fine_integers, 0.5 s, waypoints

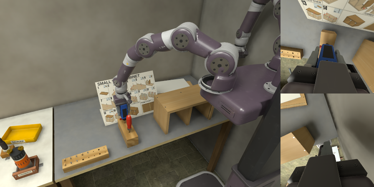R 379 -275 1123, -1 0 -100, -20 -98 0, 0. L 409 491 957, -1 -1 -100, 2 -100 1, 51. Base. Camera -389 681 1659, 77 -29 -57, -36 -93 -2
37861,-27470,112310,-31229,3115,103,0,40947,49123,95678,31303,271,-155,5144,0,0,0

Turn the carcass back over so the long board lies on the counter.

37886,-27450,112311,-31234,3118,104,0,41038,49064,95540,31351,266,-103,6593,-7,3,-1
